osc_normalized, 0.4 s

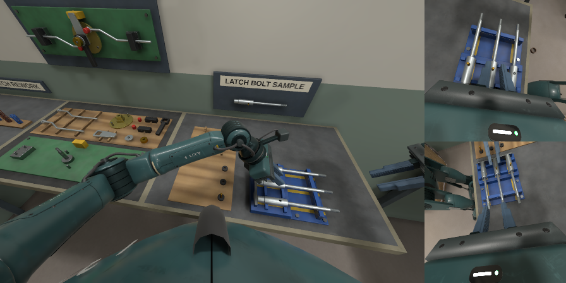R 313 -407 151, 12 71 -69, 99 -16 1, 26. L 367 -199 75, -12 -69 -72, -99 17 0, 20. Base. Camera 110 -1 494, 70 0 -72, 0 -100 0

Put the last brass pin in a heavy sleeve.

[0.000, 0.000, 0.000, 0.000, 0.000, 0.000, 0.53, -0.074, 0.467, 0.057, 0.025, -0.007, 0.004, 0.64, 0.000, 0.000, 0.000]
